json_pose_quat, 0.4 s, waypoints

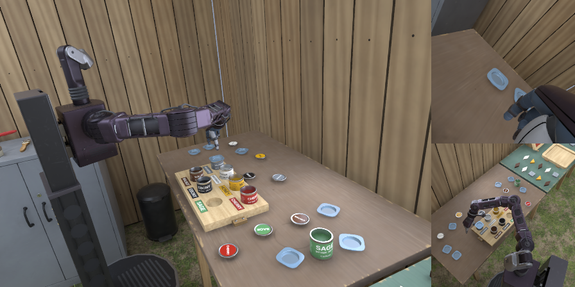R 486 -209 917, -1 0 -100, 20 98 0, 47, tips 13 -1 104, 12 80 105, 5 37 62, -8 34 55, -18 33 50. Base. Camera -158 -1182 1374, 52 77 -36, 79 -60 -12
{"arm": {"position": [0.486, -0.209, 0.917], "rotation": [0.003, -0.098, -0.995, 0.000], "gripper": 0.047, "thumb": [0.013, -0.001, 0.104], "index": [0.012, 0.080, 0.105], "middle": [0.005, 0.037, 0.062], "ring": [-0.008, 0.034, 0.055], "little": [-0.018, 0.033, 0.050]}, "base": [0.000, 0.000, 0.000]}

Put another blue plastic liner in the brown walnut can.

{"arm": {"position": [0.556, -0.076, 0.905], "rotation": [0.003, -0.018, -1.000, 0.002], "thumb": [0.012, -0.001, 0.104]}}
